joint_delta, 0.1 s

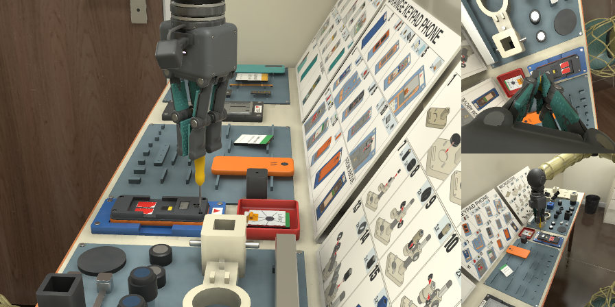R joints 95 49 80 118 -90 -83 -164, 638 -156 126, -1 0 -100, -80 60 1, 6. Torso joints 670. Base. Camera 726 -852 404, -6 92 -39, 100 7 0

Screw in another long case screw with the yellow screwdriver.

R498499497498497503500494 B500500500
